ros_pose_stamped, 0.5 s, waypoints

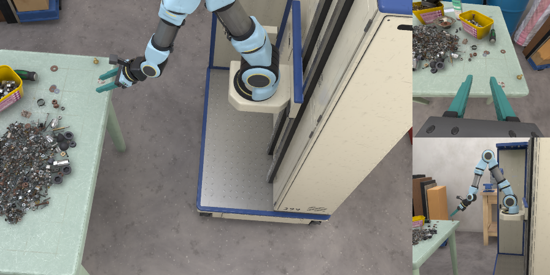R 192 -637 118, -5 -76 -65, -100 7 1, 38. Camera 1027 -285 1440, -45 0 -89, -7 100 4
pose: {position: {x: 0.1925, y: -0.6369, z: 0.1179}, orientation: {x: 0.621, y: -0.663, z: 0.284, w: 0.307}}
gripper: {position: 0.0385}

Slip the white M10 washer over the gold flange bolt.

pose: {position: {x: 0.1118, y: -0.6385, z: 0.0706}, orientation: {x: 0.616, y: -0.668, z: 0.280, w: 0.309}}
